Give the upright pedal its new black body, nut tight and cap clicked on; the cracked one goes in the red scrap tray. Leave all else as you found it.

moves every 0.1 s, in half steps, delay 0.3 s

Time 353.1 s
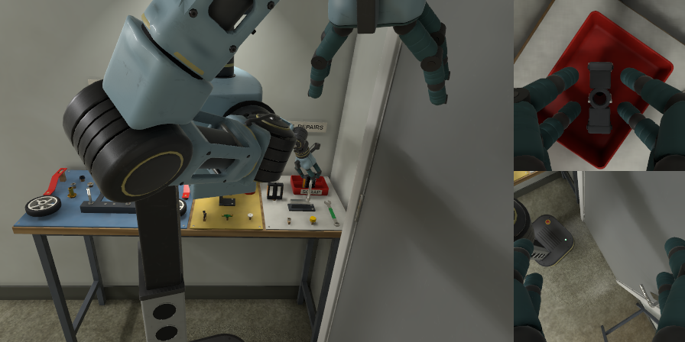C528 R539518347531586541589488456112t519434631i519566631m481566631r481434631e476531325 L572665565538588528559500419036t518526631i519474631m481474631r481526631e483583554

L434436458494526526500
L402462436490540538500
L377482422488550545500
L367494414484556550500
L363498412480558548500
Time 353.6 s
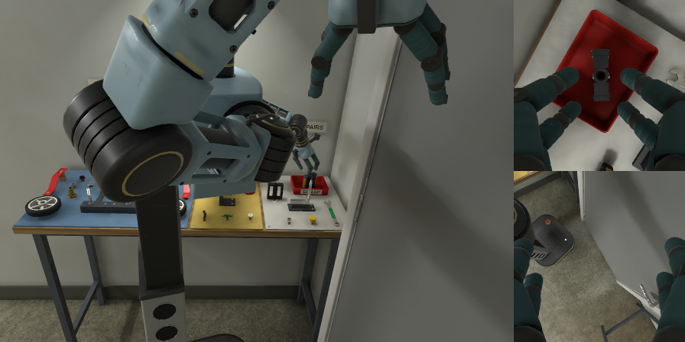C528 R539518347531586541589488456112t519434631i519566631m481566631r481434631e476531325 L564653560531592522550504413036t518526631i519474631m481474631r481526631e476575558

L368502416479556546500
L393514431479546536500
L424522450484532526500
L456522472490518517500
hold
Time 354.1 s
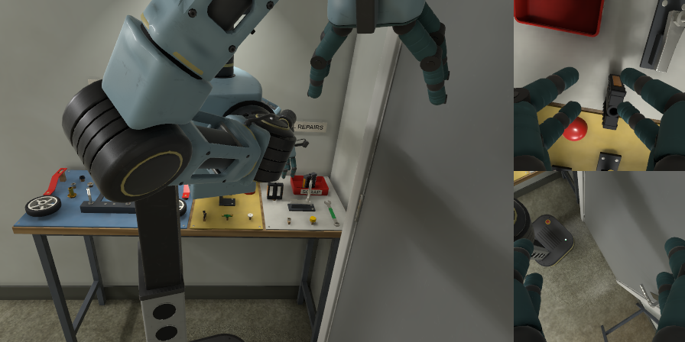C528 R539518347531586541589488456112t519434631i519566631m481566631r481434631e476531325 L539652544507600504514504401036t518526631i519474631m481474631r481526631e467568560

L491506494498504504500
hold
L499500498
hold
hold
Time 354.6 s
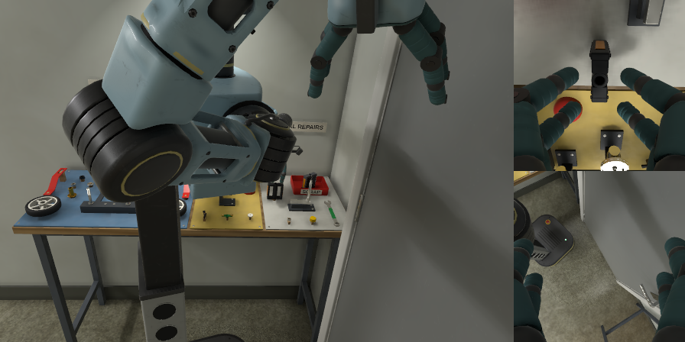C528 R539518347531586541589488456112t519434631i519566631m481566631r481434631e476531325 L533655540500600500506500400036t518526631i519474631m481474631r481526631e467568559

hold
hold
L502500499
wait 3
L500512500500498500500
L498524501
L498534501
L498536501t501495500i500504501m500504501r500496501
L500530500
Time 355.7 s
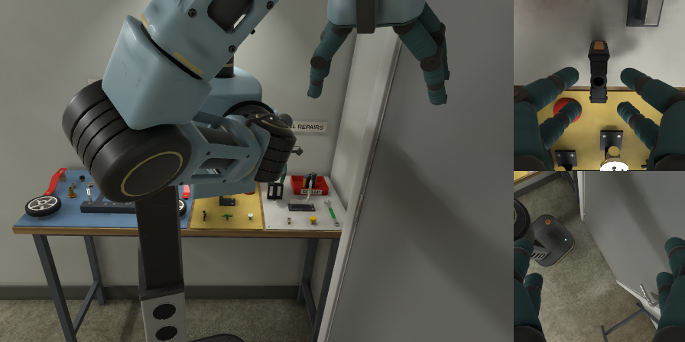C528 R539518347531586541589488456112t519434631i519566631m481566631r481434631e476531325 L534656540500600500506500400036t518526631i519474631m481474631r481526631e467569559

L500520500t500495500i500504500m500505500r500496500
Lt500495500i500506500m500506500r500494500
L500504500t500495500i500506500m500506500r500494500
Lt500495500i500505500m500506500r500495500
Lt500495500i500506500m500506500r500495500
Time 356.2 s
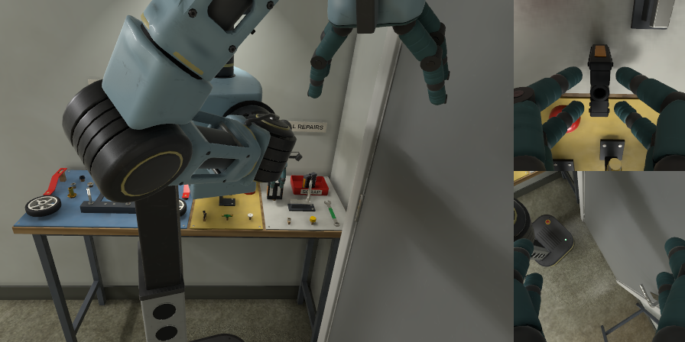C528 R539518347531586541589488456112t519434631i519566631m481566631r481434631e476531325 L534662540500600500506500400027t519521631i519478631m481478631r481522631e469572559

Lt500495500i500506500m500506500r500494500
Lt500499500i500501500m500501500r500499500
Lt500490495i500515493m500515493r500485493
Lt500481490i500529484m500529484r500471484
Lt500474485i500538475m500537475r500463476
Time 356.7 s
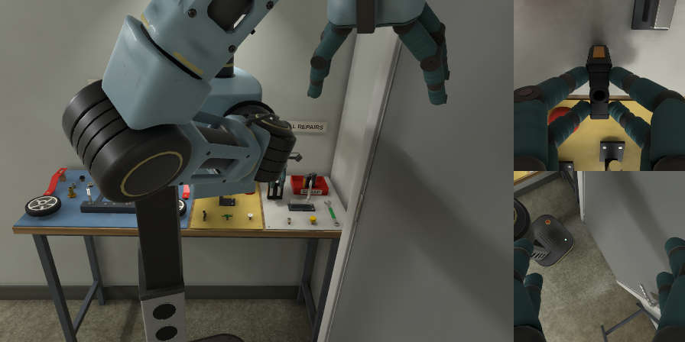C528 R539518347531586541589488456112t519434631i519566631m481566631r481434631e476531325 L534662540500600500506500400016t519515632i519484632m481485632r481516632e469572559

Lt500476487i500536476
L499498498r500465477
L499486498t500479489i500533479m500533479r500468480
L499470498t500484492i500527485m500527485r500475486
L504446495i500527486
L515430487
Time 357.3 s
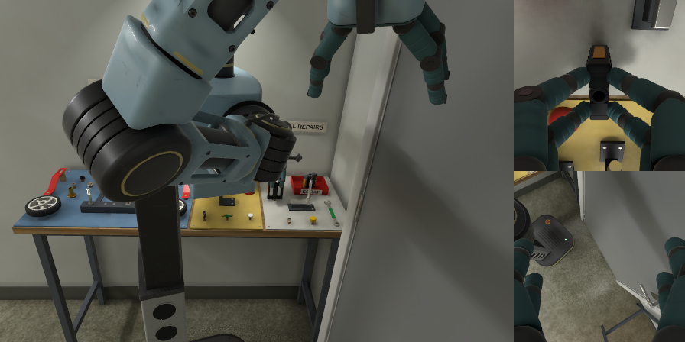C528 R539518347531586541589488456112t519434631i519566631m481566631r481434631e476531325 L534662540500600500506500400012t519513630i519486631m481486631r481514631e469572559

L544436462t500482492i500528485m500529484r500472485
L575450436t500480490i500531481m500532481r500469482
L592452422t500477488i500534478m500535477r500466479e590538489
L591440424t500476488i500536477m500536476r500465478
L568412448r500465477
